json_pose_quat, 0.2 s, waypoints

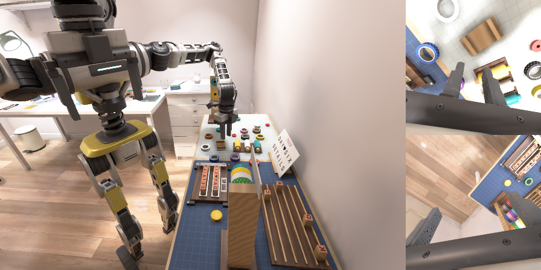R 387 -115 410, 0 0 -100, 0 100 0, 110. L 293 362 83, 0 0 -100, 6 100 0, 30. Base. Camera 755 -224 526, -63 59 -51, 71 70 -5
{"right": {"position": [0.387, -0.115, 0.410], "rotation": [0.001, 0.000, -1.000, -0.001], "gripper": 0.110}, "left": {"position": [0.293, 0.362, 0.083], "rotation": [0.001, 0.029, 1.000, -0.001], "gripper": 0.030}, "base": [0.000, 0.000, 0.000]}

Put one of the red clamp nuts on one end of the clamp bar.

{"left": {"position": [0.277, 0.412, 0.084], "rotation": [0.001, 0.147, 0.989, 0.001]}}
